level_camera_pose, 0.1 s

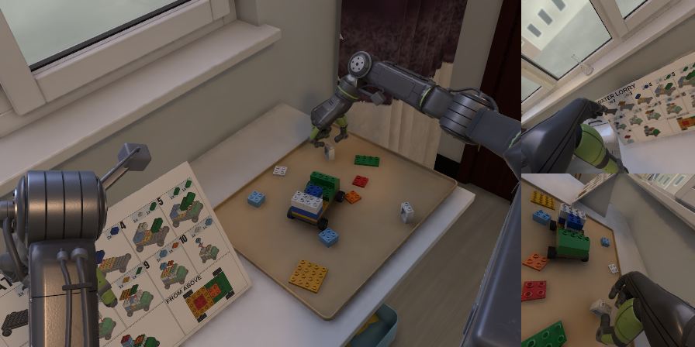R 107 790 955, 1 100 -1, -94 0 -33, 17, tips 17 23 107, 17 67 107, 6 43 74, -10 41 66, -22 39 59. L -277 469 340, 0 100 0, 84 0 -54, 96, tips 15 12 123, 21 -106 124, 4 -106 125, -13 -107 122, -28 -104 102. Base. Camera 835, -6 67 74, 100 9 0
R527698489501600499406500467017t500500500i500500500m500500500r500500500l500500500 L431617335500600500584500446096t500500500i500500500m500500500r500500500l500500500 B500500500

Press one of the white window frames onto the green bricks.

R527699489501600499406501467013t500503499i500497499l501500500
